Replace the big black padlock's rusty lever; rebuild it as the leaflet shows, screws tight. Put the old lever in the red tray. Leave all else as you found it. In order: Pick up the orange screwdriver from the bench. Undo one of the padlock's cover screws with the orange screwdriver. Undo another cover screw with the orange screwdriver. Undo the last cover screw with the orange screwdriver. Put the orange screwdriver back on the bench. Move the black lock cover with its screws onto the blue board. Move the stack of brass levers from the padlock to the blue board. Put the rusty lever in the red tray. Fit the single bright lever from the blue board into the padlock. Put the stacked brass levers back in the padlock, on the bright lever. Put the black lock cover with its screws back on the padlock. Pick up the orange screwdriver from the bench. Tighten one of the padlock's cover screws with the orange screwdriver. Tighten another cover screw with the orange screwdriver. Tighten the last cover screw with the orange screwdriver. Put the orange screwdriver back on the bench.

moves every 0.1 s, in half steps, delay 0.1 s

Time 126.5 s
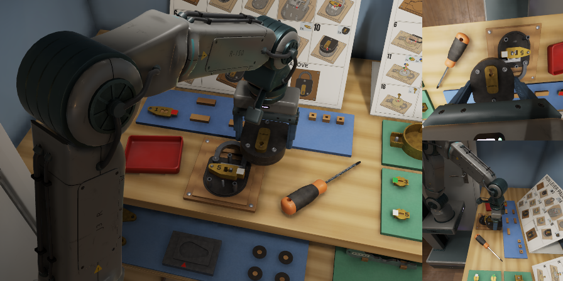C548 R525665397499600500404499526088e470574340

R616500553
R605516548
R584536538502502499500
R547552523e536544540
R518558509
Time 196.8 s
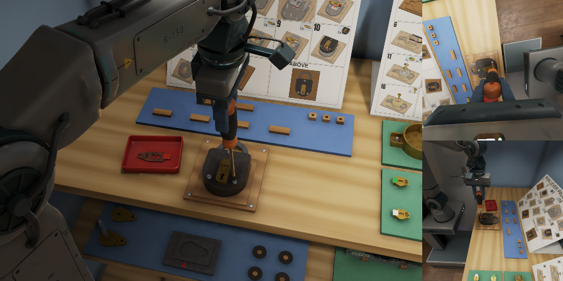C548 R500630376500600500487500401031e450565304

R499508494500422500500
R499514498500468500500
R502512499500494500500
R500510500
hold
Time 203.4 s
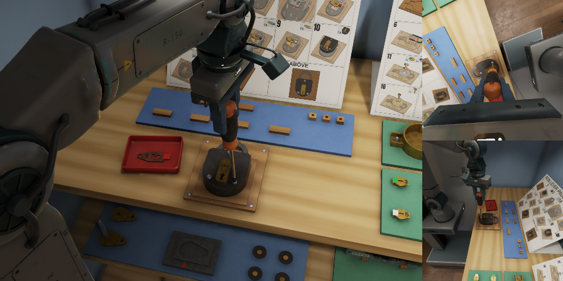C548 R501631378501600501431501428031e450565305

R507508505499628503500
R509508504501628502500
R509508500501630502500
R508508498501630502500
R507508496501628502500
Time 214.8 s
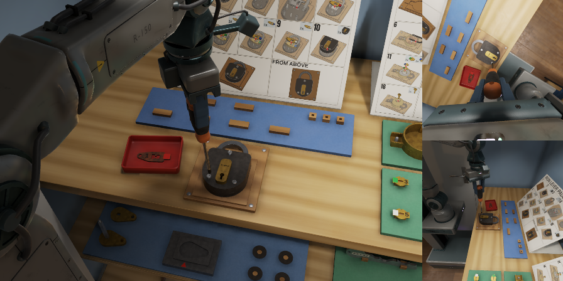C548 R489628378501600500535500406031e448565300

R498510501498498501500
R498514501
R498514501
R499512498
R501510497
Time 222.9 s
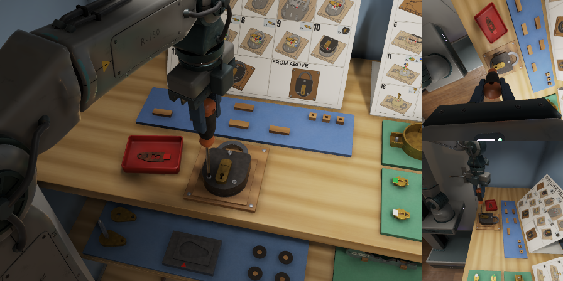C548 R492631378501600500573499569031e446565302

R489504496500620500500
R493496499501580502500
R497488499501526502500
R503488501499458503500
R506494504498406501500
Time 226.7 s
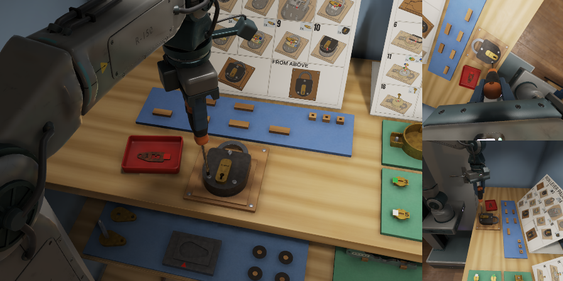C548 R488629379500600500535500406031e449565300

R501512502
R500512500
R500508500
hold
R500506500
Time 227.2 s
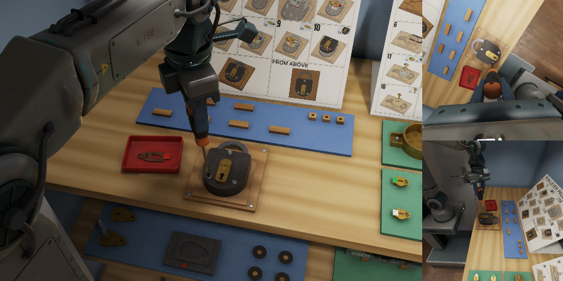C548 R488631379500600500535500406031e449565300

hold
hold
R500506504500548500500
R499506507500598500500
R501506511500626500500
R503506510500628500500
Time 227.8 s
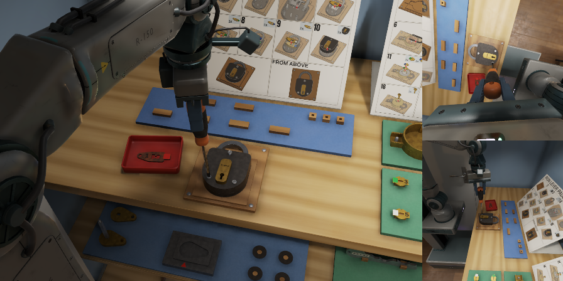C548 R488631380500600500482500402031e449565301

R505506509500628500500
R506506508500628500500
R508506507500628500500
R509506504498628501500
R510506502500628500500
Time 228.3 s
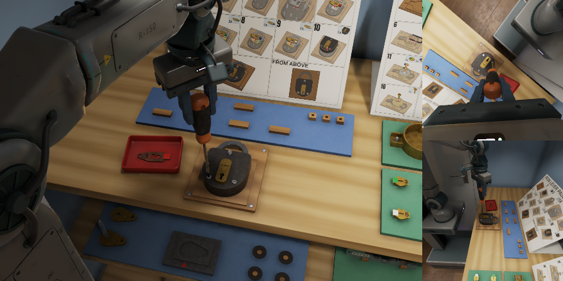C548 R490631382501600500404501472031e449565304

R509506500500628500500
R510506497500628500500
R509506495501628502500
R507506492500628500500
R504506491500628500500
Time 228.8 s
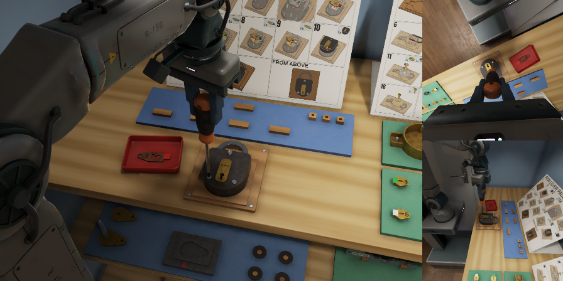C548 R493631381501600500433501574031e449565304

R503506492500628500500
R502506490501628502500
R499506489500628500500
R497506490500628500500
R494506492500628500500
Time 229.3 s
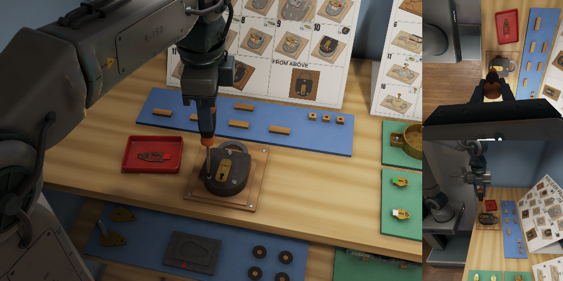C548 R493631379501600499536500593031e448565303

R494506492502628499500
R490506494502628499500
R491504496502620499500
R495496498500578500500
R498488501500526500500
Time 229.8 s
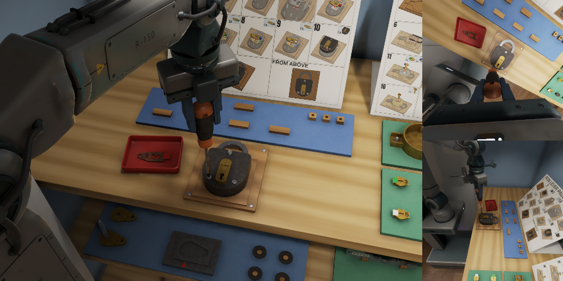C548 R491631377500600500598500521031e446565301

R504488503500458500500
R506494504500406500500
R509500504499380503500
R508500507499374503500
R506500508498374501500
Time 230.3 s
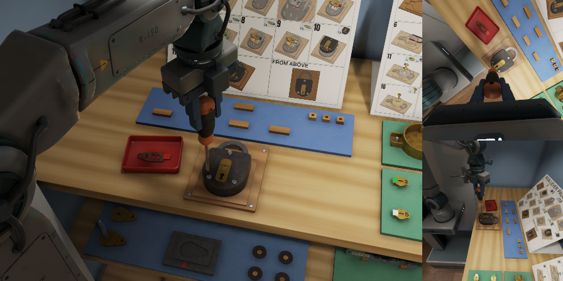C548 R492629378500600500558500581031e447565303

R503500510500374500500
R501500511500374500500
R501500511501374502500
R498500510498374501500
R495498507500374500500
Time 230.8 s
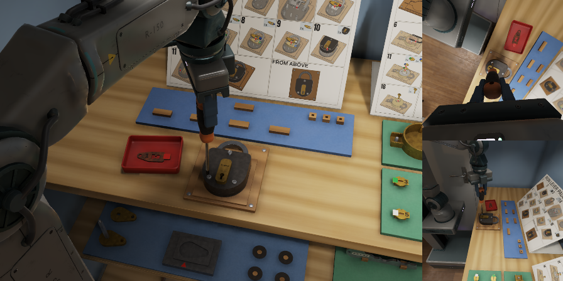C548 R493630381500600500453500588031e449565304

R492498506500374500500
R491498505500374500500
R491500505498374501500
R490500503498374501500
R490500498498372501500
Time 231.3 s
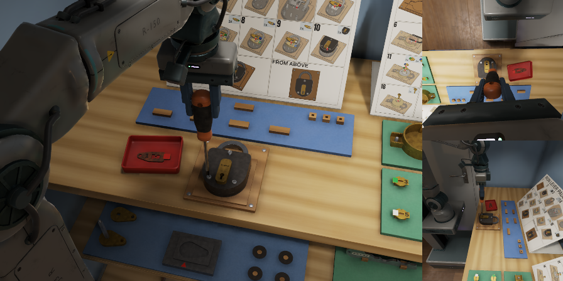C548 R491629382500600499400500498031e449565304

R489500496500372500500
R490500494501374502500
R492500493501374502500
R495500491498374501500
R497498490500374500500
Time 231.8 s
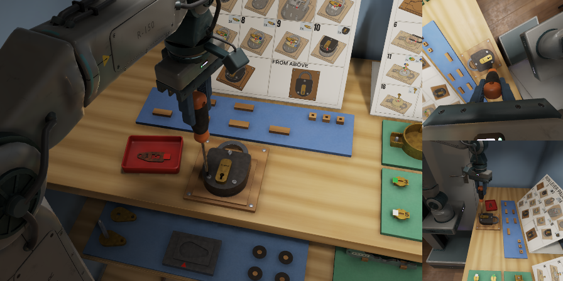C548 R488629381500600500458500409031e449565302

R499498489500374500500
R499500489500382500500
R501508493500422500500
R502514499
R500512500
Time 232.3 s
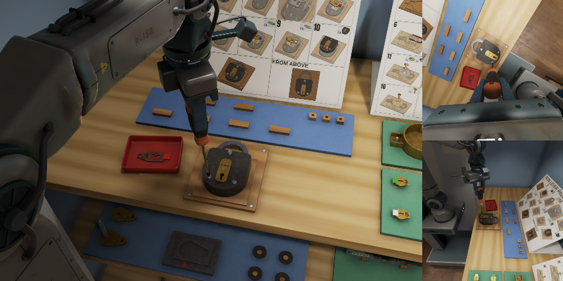C548 R488631379500600500535500406031e449565299

R500508500
hold
R500506500498500501500
hold
hold
R500506504498550501500
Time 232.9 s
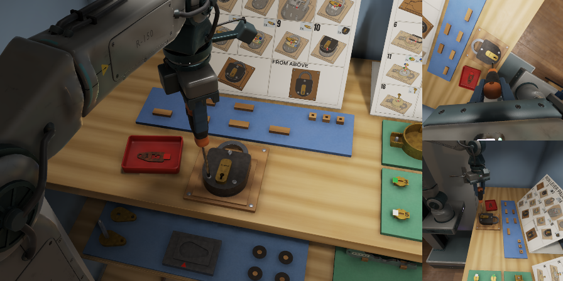C548 R488631379501600500535500406031e449565299

R500506509500598500500
R501506511500626500500
R503506510500628500500
R505506509500628500500
R506506508500628500500
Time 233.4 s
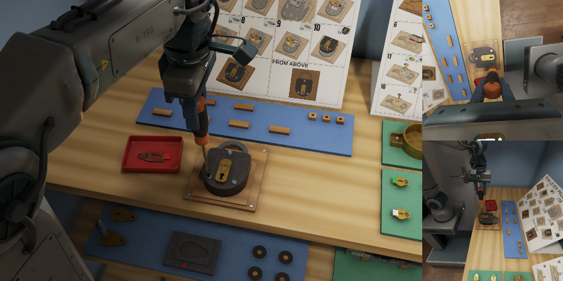C548 R489631381500600500451500413031e449565302

R508506507500628500500
R509506504500630500500
R510506502500630500500
R511506499500628500500
R510506497501628502500
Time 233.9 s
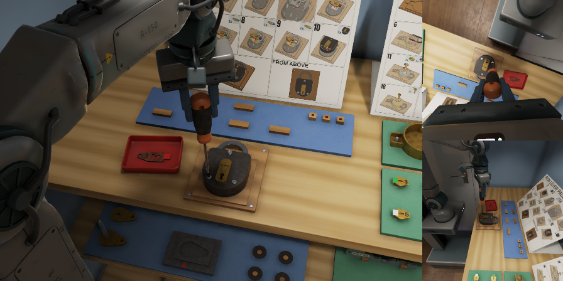C548 R491631382501600500400501505031e449565304

R509506495500628500500
R506506495500630500500
R505506493500630500500
R504506491501628502500
R502506490502628499500
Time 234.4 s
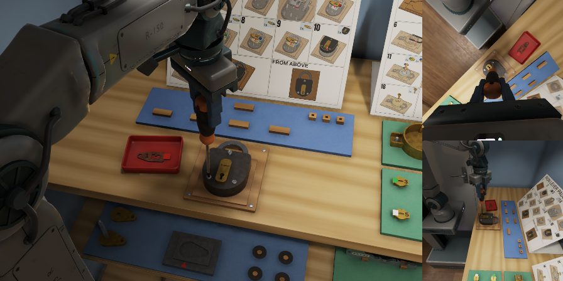C548 R493631381501600499461501592031e449565304

R499506489502628499500
R497506490500628500500
R495506491500628500500
R493506495500630500500
R491506496502630499500
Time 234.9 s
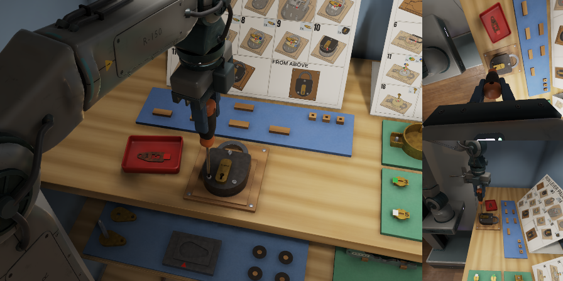C548 R492631378500600499564500576031e447565302

R491504496502620499500
R495496498502578499500
R498488501500526500500
R504486503500460500500
R508494503501406502500
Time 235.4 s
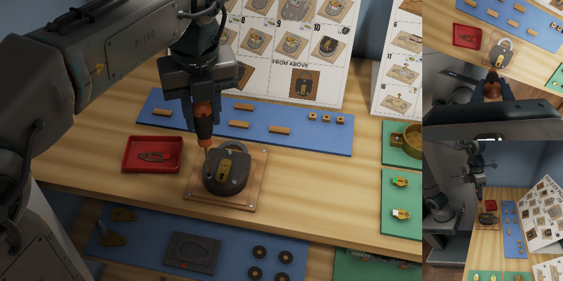C548 R491630377500600500597500523031e446565302

R509500504499380503500
R508502507498374501500
R505500509500374500500
R503500510500374500500
R503500510500374500500
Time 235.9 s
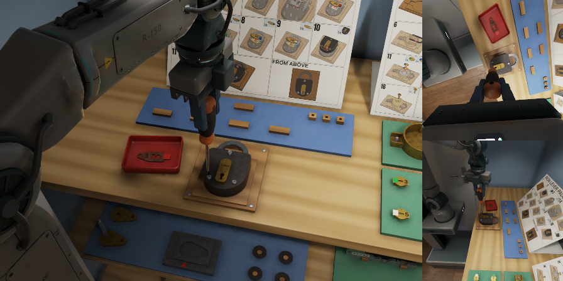C548 R493629379500600500529500596031e448565303

R501500511498374501500
R496498509498374501500
R494498510500374500500
R493500508501374502500
R491500505499374503500
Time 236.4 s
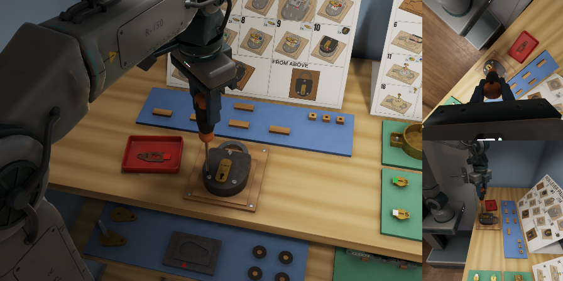C548 R492629382501600500427500568031e449565304

R490500503498372501500
R489500501500372500500
R490500498500374500500
R491500496500374500500
R493498495500374500500
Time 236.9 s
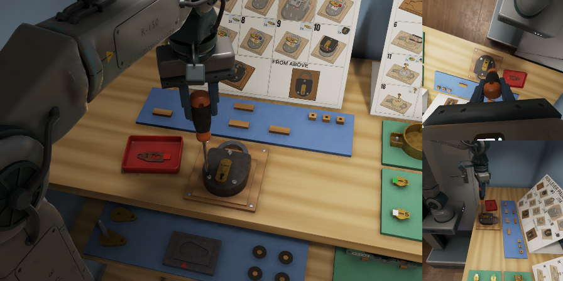C548 R490630382500600500406500465031e449565303

R492498493500374500500
R494500492498374501500
R495500491498374501500
R499500489499374503500
R501500488501382502500
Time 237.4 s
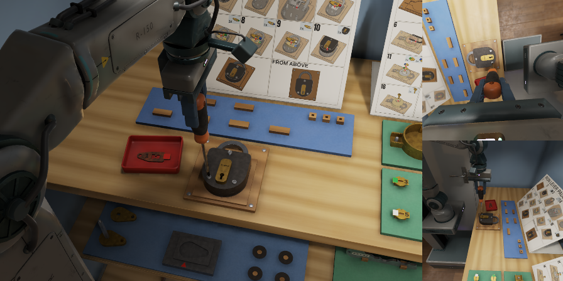C548 R488630380500600499490499401031e449565301

R501506493500422500500
R501514497500468500500
R501514502500494500500
hold
R500506500
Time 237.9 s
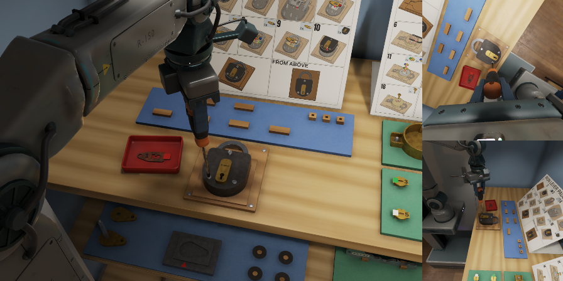C548 R488631379500600500535500406031e449565300

hold
hold
R500506504500550500500
R500506509500600500500
R501506511499626498500
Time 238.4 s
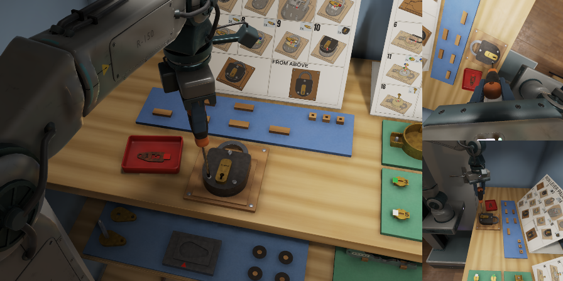C548 R488631380500600500504500400031e449565300

R503506510499628498500
R505506509500628500500
R508506507500628500500
R508506507498628501500
R509506504498630501500
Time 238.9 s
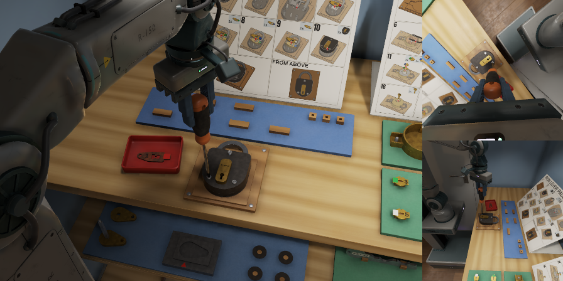C548 R489631382501600500413501451031e449565303

R510506502500630500500
R508506498500628500500
R509506495501628502500
R509506495499628503500
R506506495501630502500
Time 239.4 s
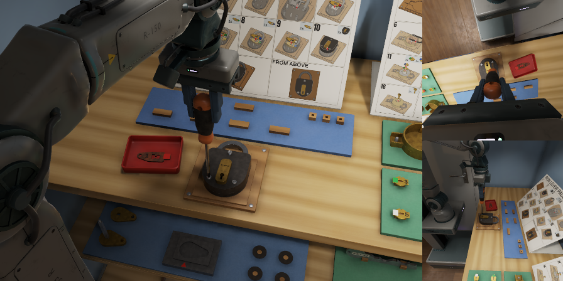C548 R492631382501600500418501557031e449565304

R504506494500630500500
R502506490501628502500
R502506490501628502500
R497506490501628502500
R495506491501630502500
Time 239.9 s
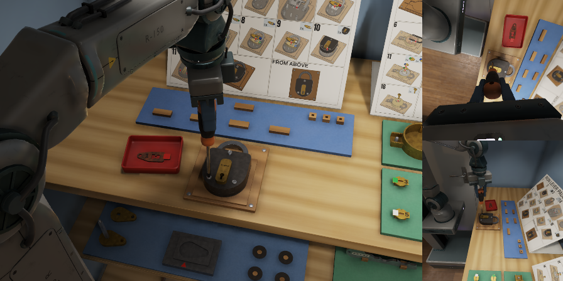C548 R493631379501600499515500599031e448565303

R494506492501630502500
R492506493501628502500
R491506496502628499500
R489506496502618499500
R496506500501562502500
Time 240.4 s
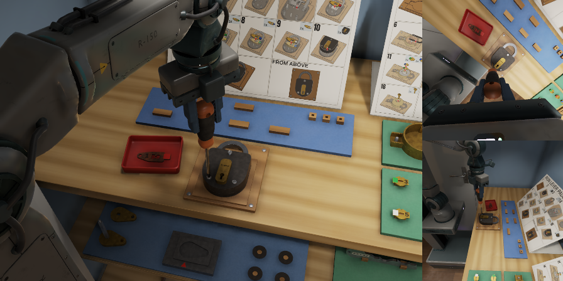C548 R491631377501600499594499533031e446565302

R501504502501504502500
R501496502501482502500
R501486502500482500500
R502486504500450500500
R506496504501408502500
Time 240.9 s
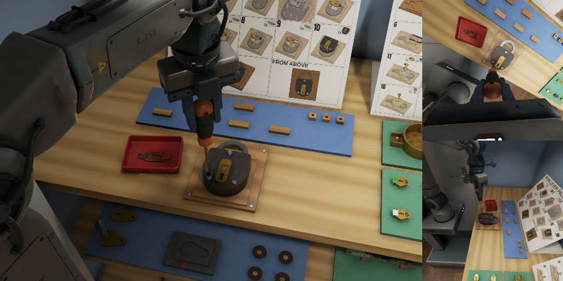C548 R491629378500600499589500545031e446565302

R508502507501384502500
R506500508500380500500
R505498509500378500500
R503500510498378501500
R501500511498378501500
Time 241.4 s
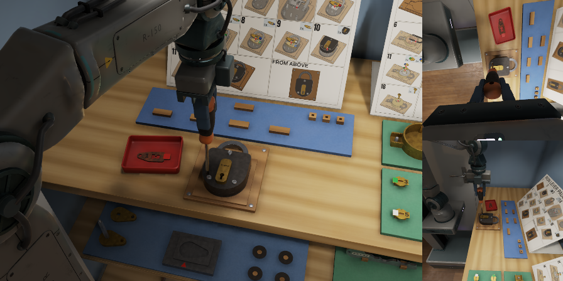C548 R493630380500600500506500600031e448565303

R498500510500378500500
R495498507501378502500
R495500507500378500500
R493500508500378500500
R491500505498378501500
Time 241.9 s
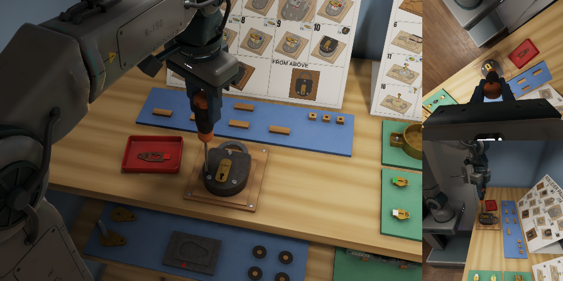C548 R492630382500600500415500553031e449565304

R490498503498376501500
R491500500500376500500
R490500498500378500500
R491500496500378500500
R491500496498378501500
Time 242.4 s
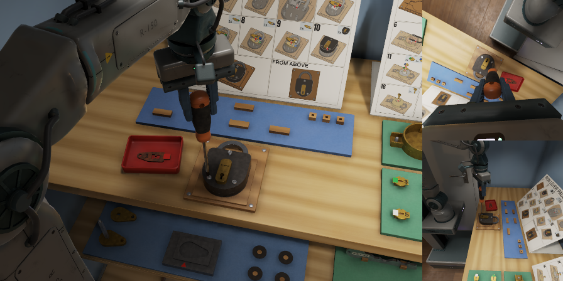C548 R489630382501600500413500450031e449565303

R494500492498378501500
R495500491501378502500
R497498490501378502500
R497498490500378500500
R500500491500386500500
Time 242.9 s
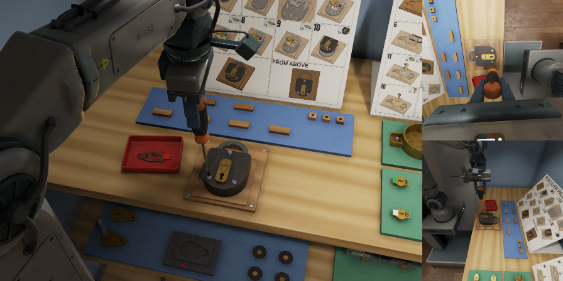C548 R488630380500600500502500400031e449565300

R501508493500426500500
R503514496500468500500
R500512500
R500508500
hold
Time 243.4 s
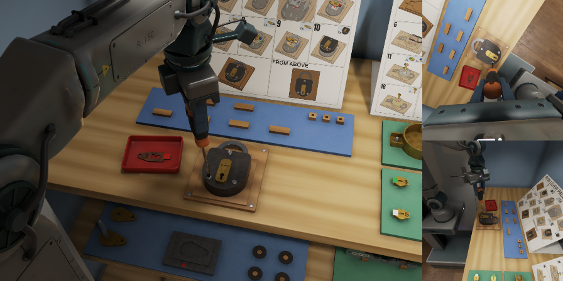C548 R488631379500600500535500406031e449565299

hold
R500506504498544501500
R499506507500588500500
R500506509500612500500
R500506509500614500500
R503506510498614501500
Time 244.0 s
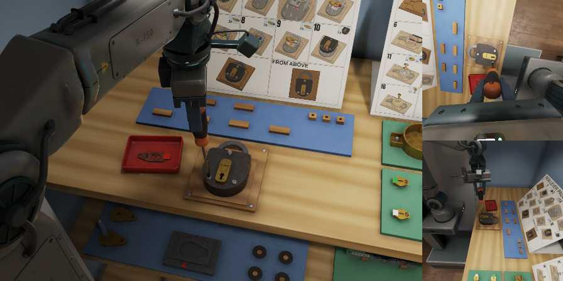C548 R488631380500600501479501402031e449565301

R504506507498614501500
R505506506500614500500
R506506504500614500500
R508506503498614501500
R509506500499614503500
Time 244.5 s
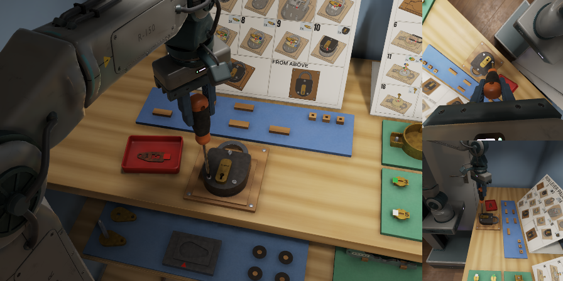C548 R490631382501600500407501463031e449565303

R508506498499614503500
R506506499498606501500
R504506498498570501500
R499506498499530503500
R499506498
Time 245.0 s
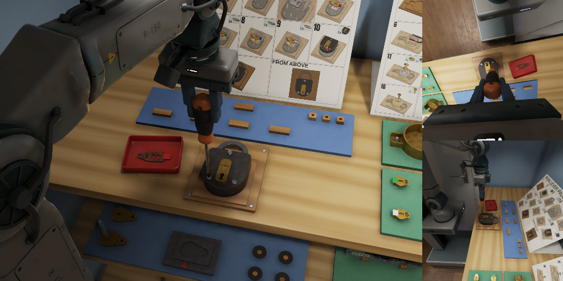C548 R492631382501600500408501540031e449565304

R497506499499504503500
hold
hold
R501506497499548503500
R504506496499596503500
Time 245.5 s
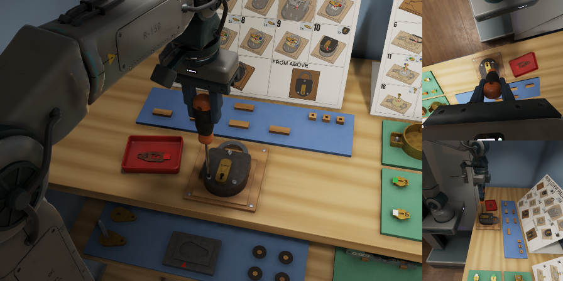C548 R492631382501600500410501543031e449565304

R505506493501622502500
R503506492501616502500
R501506493501578502500
R499506498
R498506501499510503500
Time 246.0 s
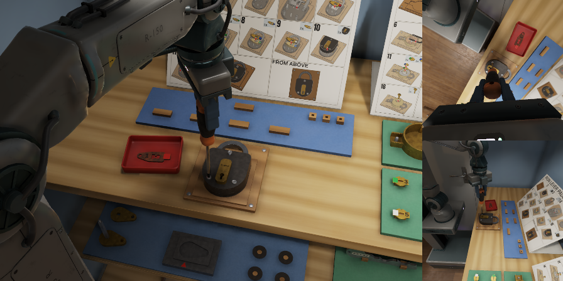C548 R493631380501600500469500595031e448565304

hold
hold
R498506501501486502500
R496506502499468503500
R497506504499472503500
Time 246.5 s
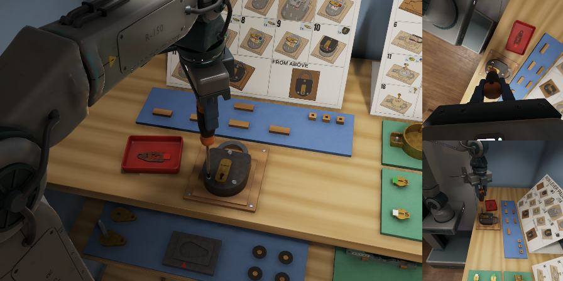C548 R493631380501600500464500593031e449565304

R496504502
R498488501
R498470501501494502500
R502470508501464502500
R505484515500430500500
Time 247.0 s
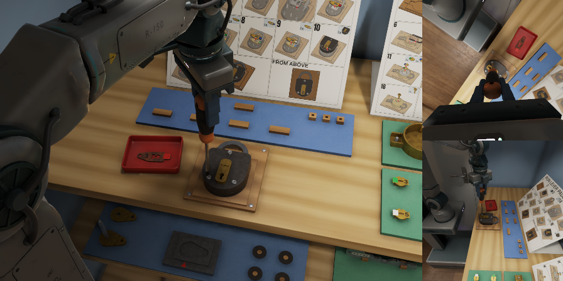C548 R493628381500600500452500588031e449565304

R507498523498406501500
R506500521498396501500
R506500521500392500500
R504500521500390500500
R503500519500390500500
